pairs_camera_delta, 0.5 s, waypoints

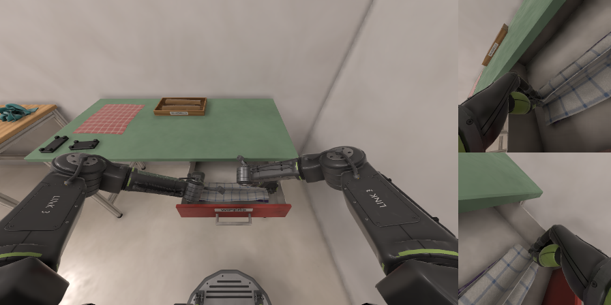R 177 162 736, 13 63 77, 93 -34 12, 0, tips 14 46 123, 20 52 126, 2 49 126, -12 47 122, -28 49 110. L -145 169 743, -18 62 77, 0 78 -63, 0, tips 14 -46 124, 21 -54 127, 4 -50 125, -12 -47 122, -28 -49 109. Base. Head 0 45. Camera 1419, 0 -70 -71

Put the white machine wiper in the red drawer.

R: position x=+0 y=+26 z=-3 rotation rx=-2.6 ry=+0.0 rz=+0.0 thumb thumb_x=+5 thumb_y=+26 thumb_z=-13 index index_x=-1 index_y=-19 index_z=-9 middle middle_x=+3 middle_y=-10 middle_z=-5 ring ring_x=+0 ring_y=+0 ring_z=+0 little little_x=+0 little_y=+0 little_z=+0 | L: position x=+0 y=+23 z=-5 rotation rx=-6.0 ry=+0.0 rz=+0.0 grip=+1 thumb thumb_x=+5 thumb_y=-28 thumb_z=-14 index index_x=-1 index_y=+20 index_z=-9 middle middle_x=+1 middle_y=+7 middle_z=-4 ring ring_x=+0 ring_y=+0 ring_z=+0 little little_x=+0 little_y=+0 little_z=+0 | base forward=+0 left=+0 turn_left=+0.0
